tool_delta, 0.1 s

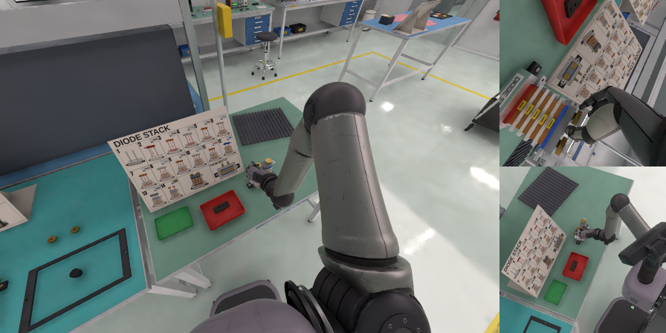R 30 550 426, 18 43 89, -98 -2 20, 22, tips 12 15 104, 12 63 105, 5 36 61, -9 33 54. Base. Head -18 52. Camera 673, 0 79 61, 100 0 0

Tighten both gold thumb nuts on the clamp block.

R497501502478500490499t500500500i500500500m500500500r500500500 E500499
